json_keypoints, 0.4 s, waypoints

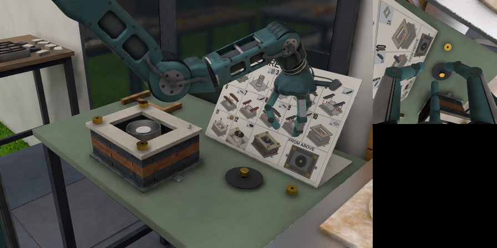R 615 -49 166, -1 0 -100, -97 -24 1, 48, tips 0 -32 153, 28 16 152, -28 16 153. Base. Camera 15 -743 603, 37 82 -44, 91 -42 -2
{"arm": {"points": [616.2, -48.2, 286.0, 648.3, -40.3, 165.7, 582.6, -56.9, 166.2], "thumb": [0.0, -32.3, 152.5], "index": [27.6, 15.9, 152.3], "middle": [-28.1, 16.2, 152.9]}, "base": [0.0, 0.0, 0.000]}

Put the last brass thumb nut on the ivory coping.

{"arm": {"points": [606.1, -86.5, 269.3, 637.7, -77.7, 149.1, 572.9, -96.4, 149.6], "thumb": [0.0, -32.4, 152.5], "index": [27.0, 15.7, 152.3], "middle": [-28.4, 16.1, 152.8]}}
